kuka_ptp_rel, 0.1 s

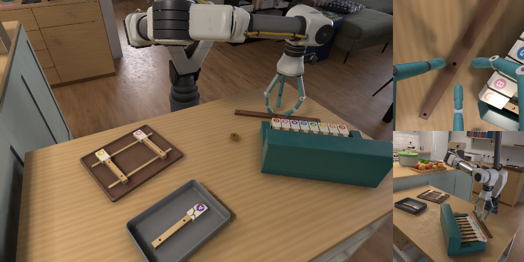R joints 128 2 -100 85 -69 83 -66, 509 168 43, 0 0 -100, 82 -57 0, 46, tips 0 -30 200, 25 15 200, -25 14 199. Torso joints 139. Base. Camera 1036 -367 536, -70 29 -65, 39 92 0

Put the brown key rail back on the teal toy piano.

; hold
